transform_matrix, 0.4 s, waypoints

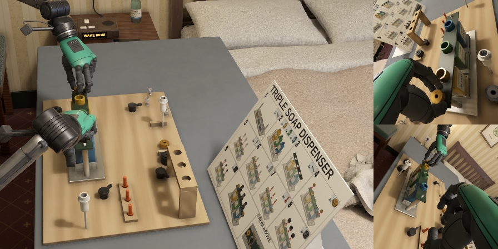R 476 -238 203, 13 26 -96, 17 94 28, 21, tips 16 21 106, 17 72 107, 6 43 75, -10 40 66, -22 39 59. L 499 139 132, 1 -3 -100, -51 86 -3, 22, tips 16 -27 124, 24 -62 125, 6 -66 125, -10 -43 56, -22 -42 51. Base. Camera 482 -1174 902, 20 80 -56, 98 -22 4
right matrix: -0.977 0.168 0.131 0.476 0.198 0.945 0.261 -0.238 -0.079 0.281 -0.957 0.203; gripper: 0.021; thumb: 0.016 0.021 0.106; index: 0.017 0.072 0.107; middle: 0.006 0.043 0.075; ring: -0.010 0.040 0.066; little: -0.022 0.039 0.059
left matrix: -0.861 -0.509 0.005 0.499 -0.509 0.860 -0.031 0.139 0.011 -0.029 -1.000 0.132; gripper: 0.022; thumb: 0.016 -0.027 0.124; index: 0.024 -0.062 0.125; middle: 0.006 -0.066 0.125; ring: -0.010 -0.043 0.056; little: -0.022 -0.042 0.051
base: 0.000 0.000 0.000

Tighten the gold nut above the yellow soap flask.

right matrix: -0.974 0.184 0.129 0.476 0.212 0.942 0.259 -0.238 -0.074 0.280 -0.957 0.203; middle: 0.006 0.043 0.074
left matrix: -0.858 -0.514 0.008 0.498 -0.514 0.857 -0.034 0.139 0.011 -0.033 -0.999 0.132; gripper: 0.028; thumb: 0.015 -0.025 0.125; index: 0.024 -0.067 0.125; middle: 0.006 -0.067 0.125; ring: -0.010 -0.040 0.064; little: -0.022 -0.040 0.056
